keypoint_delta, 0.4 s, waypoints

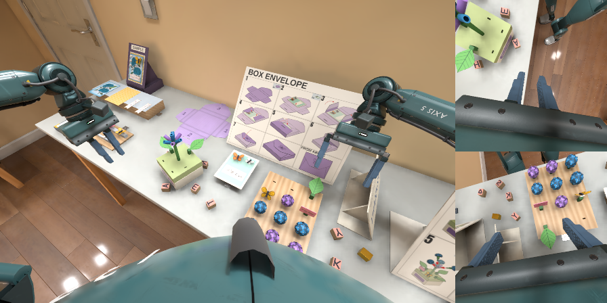R 297 408 300, -29 82 -50, -85 1 52, 110. L -310 394 349, 28 94 -19, -56 0 -83, 24. Base. Head 5 48. Camera 571, 0 74 68, 100 0 0

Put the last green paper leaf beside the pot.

R486547516456500528545499473 L500500500
